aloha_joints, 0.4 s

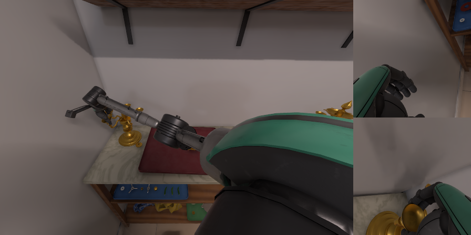R joints 65 12 -42 56 17 -75 21, 693 -176 214, 2 -23 -97, 100 0 2, 23, tips 14 25 124, 23 66 125, 6 59 125, -10 43 56, -22 42 51. L joints -41 12 0 132 3 -54 6, 268 230 -13, -3 4 -100, -100 5 3, 39, tips 15 -20 124, 21 -74 125, 4 -74 126, -12 -75 122, -28 -76 109. Torso joints 377. Base. Head -46 34. Camera 71 -64 603, 57 -59 -57, -72 -70 1
[-0.718, 0.205, 0.004, 2.304, 0.051, -0.951, 0.108, 0.41, 0.015, -0.020, 0.124, 0.021, -0.074, 0.125, 0.004, -0.074, 0.126, -0.012, -0.075, 0.122, -0.028, -0.076, 0.109, 1.133, 0.217, -0.728, 0.970, 0.301, -1.302, 0.365, 0.23, 0.014, 0.025, 0.124, 0.023, 0.066, 0.125, 0.006, 0.059, 0.125, -0.010, 0.043, 0.056, -0.022, 0.042, 0.051, 0.377, 0.000, 0.000, 0.000, -0.798, 0.595]

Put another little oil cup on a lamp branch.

[-0.718, 0.205, 0.004, 2.304, 0.050, -0.951, 0.108, 0.41, 0.015, -0.019, 0.124, 0.021, -0.074, 0.125, 0.004, -0.074, 0.125, -0.012, -0.075, 0.122, -0.027, -0.077, 0.109, 1.125, 0.217, -0.728, 0.956, 0.299, -1.283, 0.363, 0.08, 0.016, 0.034, 0.122, 0.023, 0.061, 0.124, 0.006, 0.056, 0.123, -0.010, 0.043, 0.056, -0.021, 0.041, 0.052, 0.377, 0.000, 0.000, 0.000, -0.798, 0.595]
